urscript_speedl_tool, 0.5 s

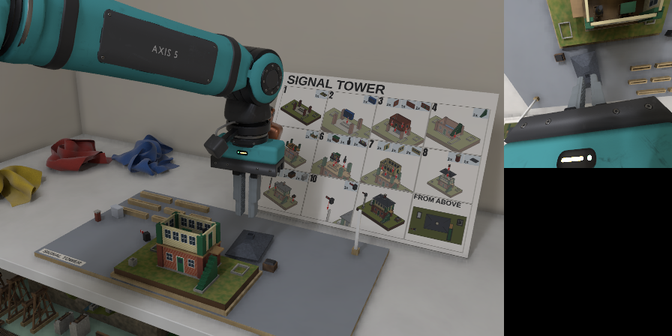R -3 359 737, 0 100 0, -94 0 35, 12. Camera 450, 1 36 93, 100 -2 0

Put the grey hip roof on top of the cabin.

speedl(in_tool([-0.017, -0.003, 0.037, 0.00, 0.00, -0.02]), a=5)
rq_move(228)
